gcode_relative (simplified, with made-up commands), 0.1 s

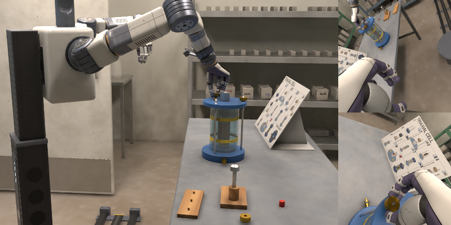R 615 -180 252, 0 0 -100, 96 27 -1, 23, tips 14 27 124, 24 65 125, 6 65 125, -10 43 56, -22 42 51. L 565 457 332, 0 0 -100, 11 99 0, 39, tips 15 -20 125, 23 -73 125, 7 -74 125, -10 -40 66, -21 -39 59. Base. Camera -369 -1624 577, 46 86 -23, 88 -47 0

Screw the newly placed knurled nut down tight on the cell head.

T1 G91 G1 X0.4 Y0.1 Z-0.1 A0.1 B-0.2 C-10.9 S7.7
T2 G91 G1 X0.0 Y0.0 Z0.0 A0.0 B0.0 C0.0 S38.7
